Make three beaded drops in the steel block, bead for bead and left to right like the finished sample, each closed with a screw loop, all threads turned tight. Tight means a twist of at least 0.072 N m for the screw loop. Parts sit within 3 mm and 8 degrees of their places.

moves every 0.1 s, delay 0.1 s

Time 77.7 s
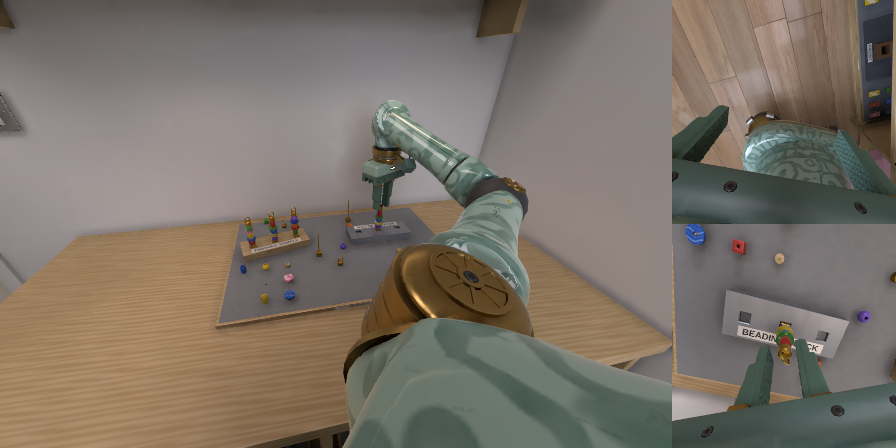C532 R530583406500600500422500437025e567551347 L424679214500600501529499596110e484623173 E426532

hold
R500499500
R499499500500500500475
hold
hold
hold
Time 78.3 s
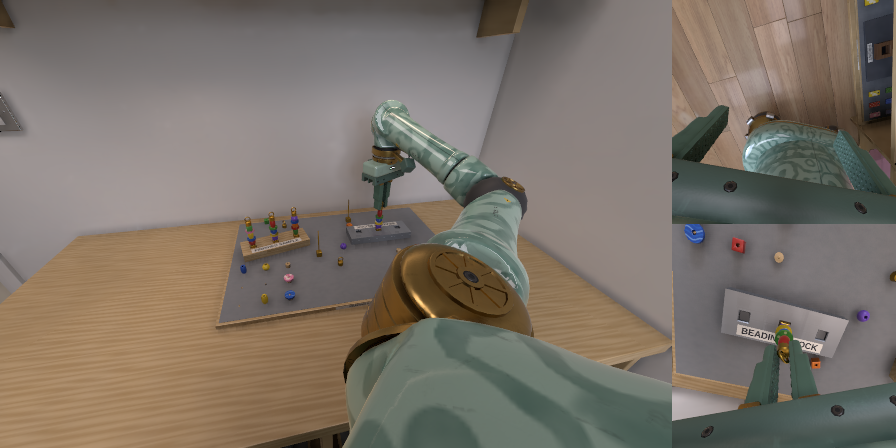C532 R530583406500600500422500437012e567551348 L423679214500600501529499596110e484623173 E426532

R500499500500504500500
R500499499500522500500
R500499499500542500500
R500499499500551500500e504488497
R500499500500552500500
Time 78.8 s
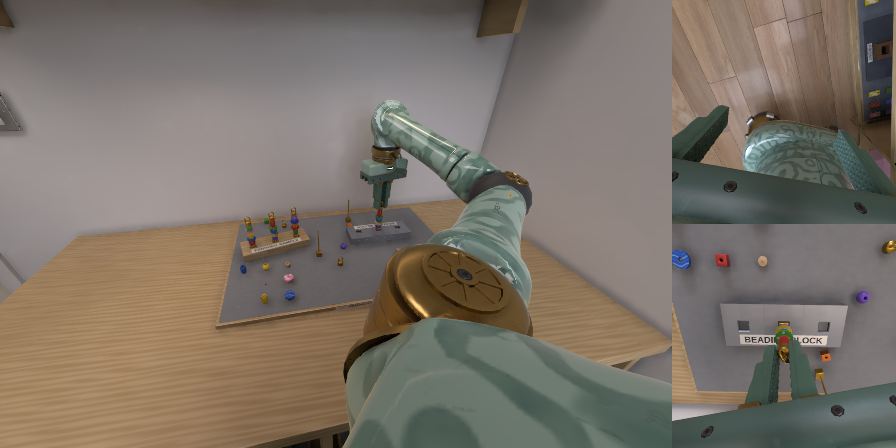C532 R530583406500600500403500476012e568546347 L423679214500600501529499596110e484623173 E426532

R500500500500552500500
R500500500500552501500e503488497
R500499499500553501500
R500499500500553500500e501487498
R500499500500552500500
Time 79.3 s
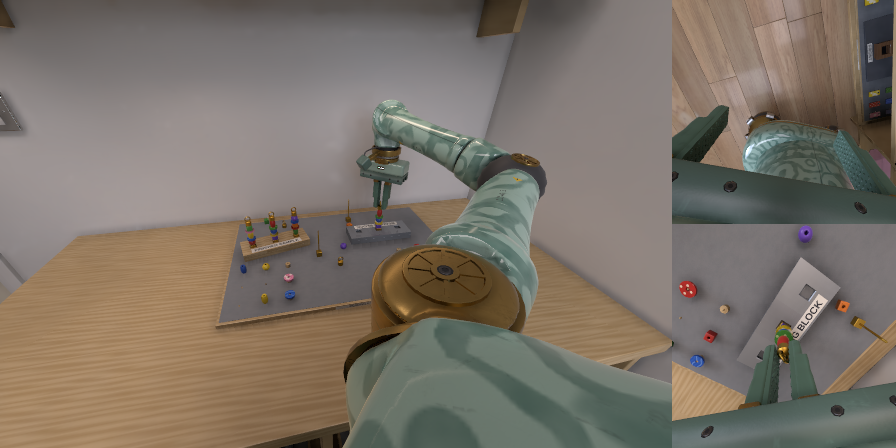C532 R530583406500600500428500570012e569538346 L424679214500600500529499596110e484623173 E426532

R500499499500552500500
R500499499500552500500e500486498
R500499499500552500500
R500499499500552501500
R500499499500552501500e498485498
